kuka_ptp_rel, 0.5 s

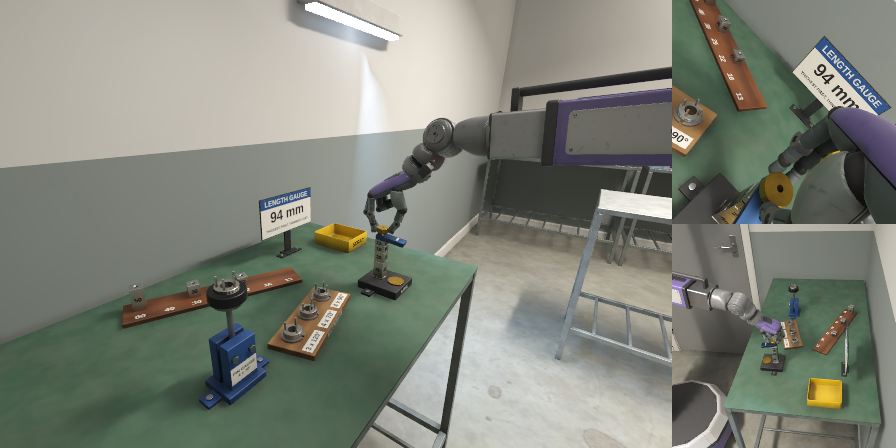R joints 31 84 66 17 -50 -28, 625 -287 148, 0 0 -100, 98 -18 0, 22, tips 15 27 121, 24 65 123, 6 65 123, -8 29 64, -17 31 56. Torso joints 709. Base. Camera 553 424 400, 23 -91 -33, -97 -25 1

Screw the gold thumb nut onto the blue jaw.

PTP_REL {A1 2.31, A2 -0.08, A3 -5.8, A4 1.59, A5 -0.59, A6 -2.87}
GRIP(19.8)
SET_thumb({thumb_x -2.9, thumb_y -16.5, thumb_z 5.6})
SET_index({index_x 1.9, index_y 10.0, index_z 2.7})
SET_middle({middle_x 0.2, middle_y 7.5, middle_z 1.8})
SET_ring({ring_x 0.8, ring_y -0.4, ring_z 1.1})
SET_little({little_x -0.2, little_y 0.1, little_z -1.3})
